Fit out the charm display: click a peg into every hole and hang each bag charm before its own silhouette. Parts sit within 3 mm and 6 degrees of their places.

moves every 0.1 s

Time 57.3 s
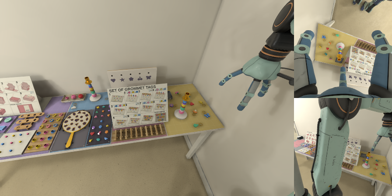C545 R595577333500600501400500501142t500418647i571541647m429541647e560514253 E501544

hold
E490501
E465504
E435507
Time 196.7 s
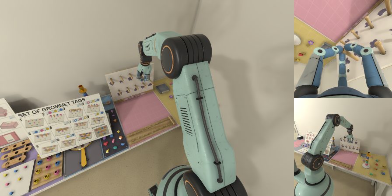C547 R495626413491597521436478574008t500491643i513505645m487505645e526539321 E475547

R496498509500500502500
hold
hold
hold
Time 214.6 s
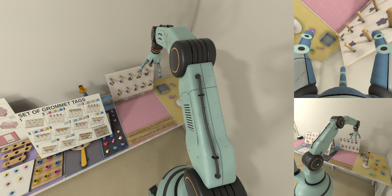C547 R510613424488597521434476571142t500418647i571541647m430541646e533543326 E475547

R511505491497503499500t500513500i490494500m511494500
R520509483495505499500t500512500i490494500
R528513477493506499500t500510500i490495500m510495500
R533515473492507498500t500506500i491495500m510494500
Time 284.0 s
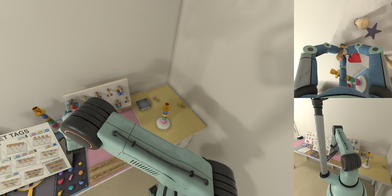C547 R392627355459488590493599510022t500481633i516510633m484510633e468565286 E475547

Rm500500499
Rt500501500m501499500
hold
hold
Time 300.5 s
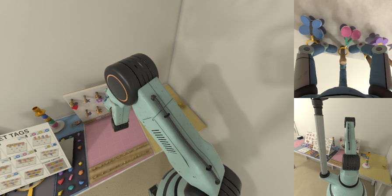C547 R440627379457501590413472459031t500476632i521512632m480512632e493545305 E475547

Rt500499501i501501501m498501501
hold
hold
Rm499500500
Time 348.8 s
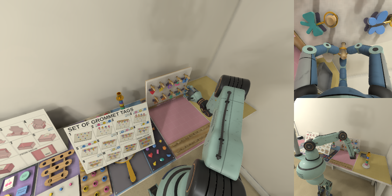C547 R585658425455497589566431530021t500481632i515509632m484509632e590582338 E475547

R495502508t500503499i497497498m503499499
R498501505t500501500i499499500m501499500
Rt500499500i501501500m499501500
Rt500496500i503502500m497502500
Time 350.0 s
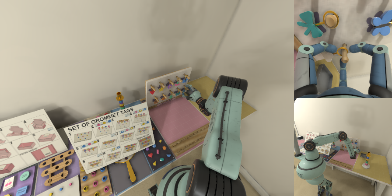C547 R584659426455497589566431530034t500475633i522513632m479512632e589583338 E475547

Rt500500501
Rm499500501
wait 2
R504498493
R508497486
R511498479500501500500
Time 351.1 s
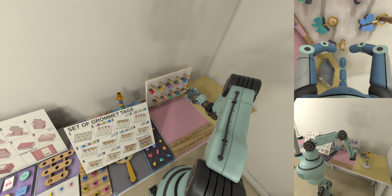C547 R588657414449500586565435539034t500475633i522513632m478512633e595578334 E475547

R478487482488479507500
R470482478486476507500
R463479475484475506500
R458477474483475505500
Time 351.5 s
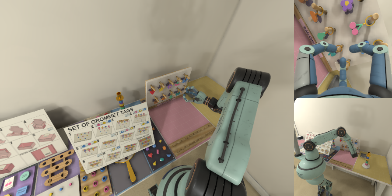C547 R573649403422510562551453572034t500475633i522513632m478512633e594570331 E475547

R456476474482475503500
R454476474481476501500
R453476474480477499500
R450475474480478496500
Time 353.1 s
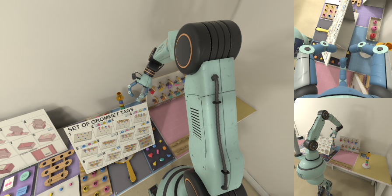C547 R482618354456576452472539588034t500475633i522513632m478512633e533530312 E475547

R445495472505486481500
R445497471507486481500
R446499470509487481500
R452501471511487481500
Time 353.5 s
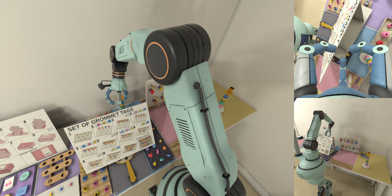C547 R460617341491590457466538586034t500475633i522513632m478512633e516530305 E475547

R462502475511489482500
R476503483509492486500
R489502492506495491500
R497501498503498495500
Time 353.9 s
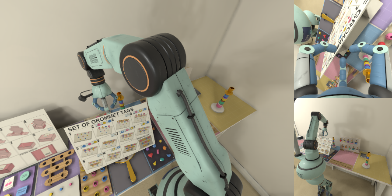C547 R451618335513594468463534586034t500475633i522513632m478512633e505533300 E475547

R500501499
R500500500500500500500
hold
R501501500t500501499m501500499
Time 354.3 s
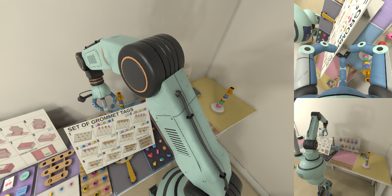C547 R451618335514594469463534587034t500475633i522513632m478512633e504533300 E475547

R501505498t500503499i497498499m504498498
R502510495t500500499i501500500m501500499
R503515492t500502499i497498499m503498499
R503518491t500504498i494497497m506497497
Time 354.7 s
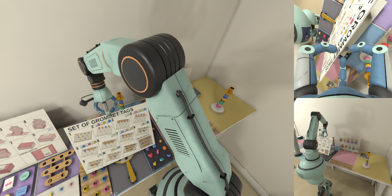C547 R452623333514594469463534587030t500477632i520512632m481511632e504533299 E475547

R503517492500499500500t500506498i493496497m507496497
R502513494t500499501i501501501m498501501
R501507497i504502503
hold
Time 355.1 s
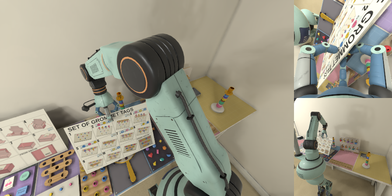C547 R453628331514594469463534586028t500477632i519511632m481511632e504533299 E475547

hold
Rt500506500i496498500m503498501
hold
Ri496497500
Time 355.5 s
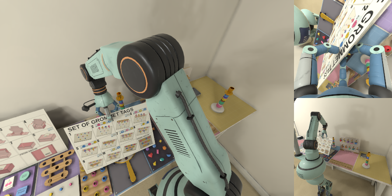C547 R453628331514594469463534586022t500482632i517510632m483510633e504533299 E475547

Rt500503500i496497500m504498500
Rt500503500i496497500m505497500
Rt500503500i496498500
Rt500504500i495498500m505497500
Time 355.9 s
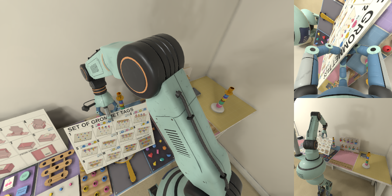C547 R453628331514594469463534586013t500485632i512507633m488507633e504533299 E475547

Rt500504500i496498500m505497500
Rt500504500i496497500m505497500
Rt500498500i496497500m505497500
R500500500i495497500m505497500
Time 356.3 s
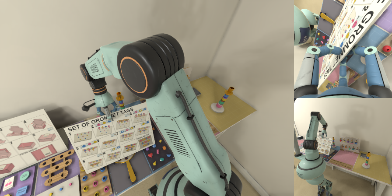C547 R453628331514594469463534586005t500487633i508504633m493504633e504533299 E475547

Ri495497500
Rt500503499i498499498m503498497
Rt500507497i494497494m506497494
Rt500509495i491496491m510495491
Rt500508496
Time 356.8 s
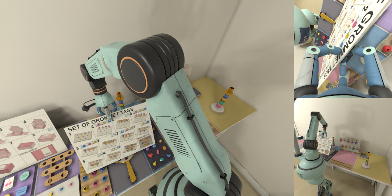C547 R453628331514594469463534586001t500488632i506504632m494504633e504533299 E475547

Ri492495493
hold
hold
R501498497
R503496493
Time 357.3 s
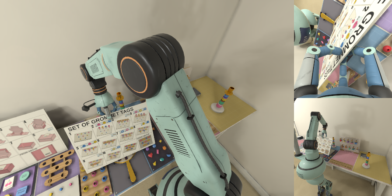C547 R453628330514594468463534586001t500489632i506504632m494504633e504533299 E475547

R505493487
R507490483
R508488481
R508487481
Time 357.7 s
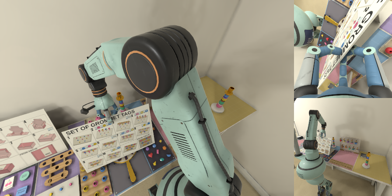C547 R456625325514594469463534586001t500489632i506504632m494504633e508528294 E475547

R507486485
R505486489
R504486495
R506488501
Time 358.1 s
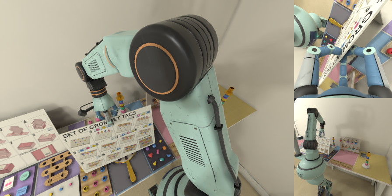C547 R458618319514594469462534586001t500489632i506504632m495504633e512524290 E475547

R512492506
R518496508
R527498511
R534499514
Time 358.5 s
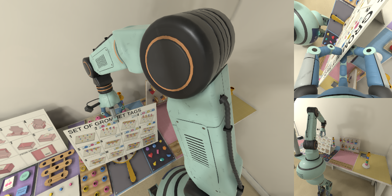C547 R466616322514594469463534586001t500489632i506504632m495504633e517522289 E475547

R538499516
R540499517499499500500
R541499518
R542499518500499499500
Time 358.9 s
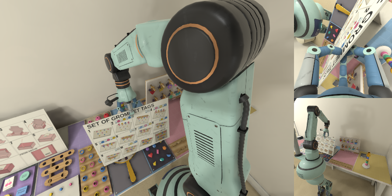C547 R481616328513594468462534586001t500489632i506504632m495504633e524519289 E475547

R542499517
R541499517
R541500517500499499500
R541499518
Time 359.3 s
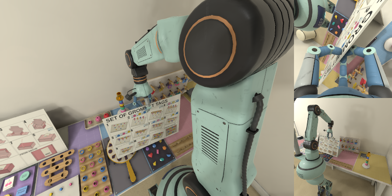C547 R502616337514594469461534586001t500489632i506504632m495504633e530518289 E475547

R541499518
R541499517
R541499517500499499500
R541499517
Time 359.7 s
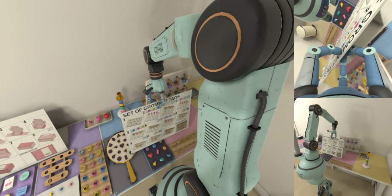C547 R520616345514594469461534585001t500489632i506504632m495504633e535518291 E475547

R541500517500499500500
R541499518
R541499518
R541500517500499499500
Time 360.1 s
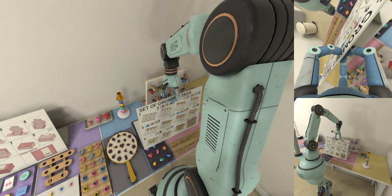C547 R538616353514594469460534585001t500489632i506504632m495504633e540519295 E475547

R540499518
R540499518
R541500517
R541499517500499499500
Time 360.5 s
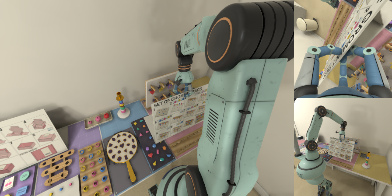C547 R556616361514594469459534585001t500489632i506504632m495504633e545522301 E475547

R538499516
R533500514
R526501511
R519503508
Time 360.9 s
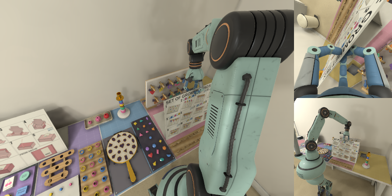C547 R571617367515594469459534584001t500489632i506504632m495504633e550525307 E475547

R511508504
R505512502
R502514501
R500515501
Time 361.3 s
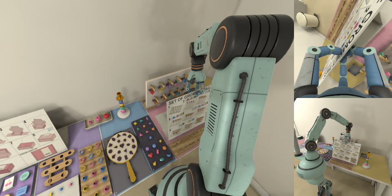C547 R574621368515594469459534584001t500489632i506504632m495504633e552527310 E475547

R498514503
R496511506
R495509510
R493508513
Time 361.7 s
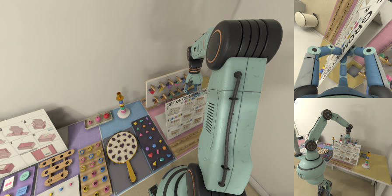C547 R573627371515594469459534584001t500489632i506504632m495504633e552530314 E475547

R493507514
R493507513
R494507513
R494507512
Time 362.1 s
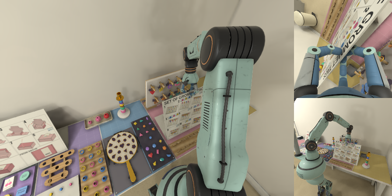C547 R570630377515594469459535584001t500489632i506504632m495504632e551534319 E475547

R495506510
R496505507
hold
hold
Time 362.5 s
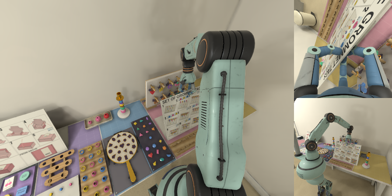C547 R568632380516594469459535584001t500489632i506504632m495504632e550536322 E475547

R500500500
hold
R500501500t500506496m508494493
Rt500503497i496497496m504497495
Rt500497499i504501499m496501498
Rt500494500i509505500m491505500
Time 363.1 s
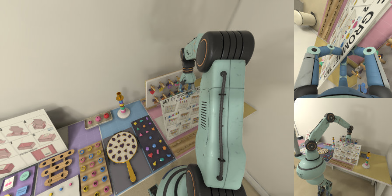C547 R568632380516594469459535584002t500488631i506504631m494504632e550537322 E475547

Rt500493501i509505501m491505501
Ri508504502m492504502
Rt500498501i505502501m494502501
Ri504501501
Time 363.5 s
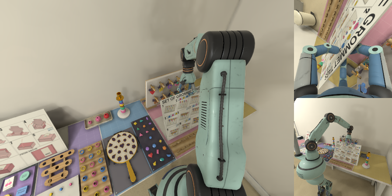C547 R568632380515594469459534584020t500482632i516510633m485509633e550536322 E475547

Rt500495500i508503500m492503500
Rt500491500i509505500m490505500
Rt500491500i506504500m493504500
Rm497502500
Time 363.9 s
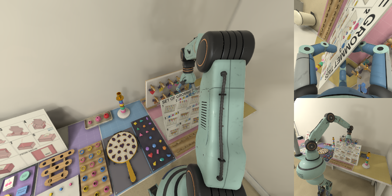C547 R568632380515594469459534584035t500475633i523513633m477513633e550536322 E475547

hold
hold
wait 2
R500499501
R499494502
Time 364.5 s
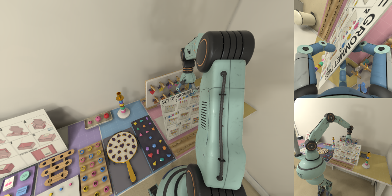C547 R568632380515594469459534584040t500472633i524514633m475514633e550536322 E475547

R498488504
R497482507
R496477509t500496501i505503502m496503502
R496472508t500493506i509505507m492505507
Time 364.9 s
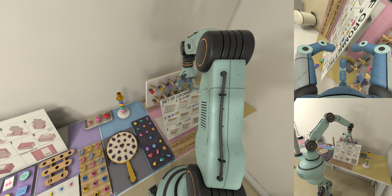C547 R567623384515594469459534584044t500470633i526515634m474515634e550536321 E475547

R497468506t500491506
R499463502m495503504
R500461499t500496503
R501469498
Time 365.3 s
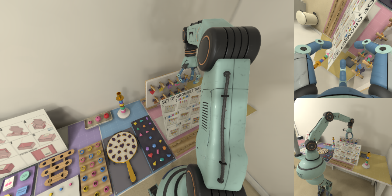C547 R566607384515594470459534584060t500462640i533519640m467519639e550534319 E475547

R501482498t500499500
R501492499t500501499
hold
R500500500
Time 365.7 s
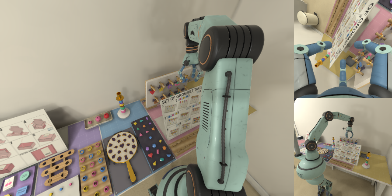C547 R566604384515594469459534584059t500463639i533519640m467519639e550533318 E475547

hold
Rt500499500
hold
hold
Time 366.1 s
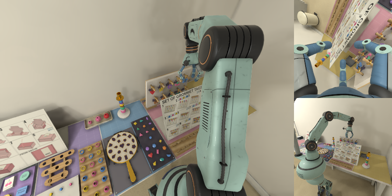C547 R566604384515594469459534584060t500462639i533519640m467519639e550533318 E475547

hold
hold
hold
hold
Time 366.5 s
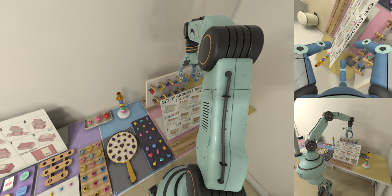C547 R566604384515594469459534584060t500462639i533519640m467519639e550533318 E475547

done
